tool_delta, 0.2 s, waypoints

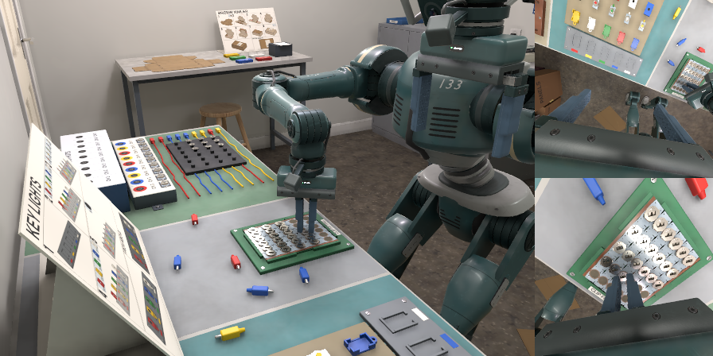R 65 472 809, -1 100 0, -99 -1 16, 11. L 234 193 553, 0 100 0, -54 0 84, 110. Base. Camera 501, -1 41 91, 100 3 0

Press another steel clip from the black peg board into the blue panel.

R495503488500500500515 L501500500500500500500 B500500500
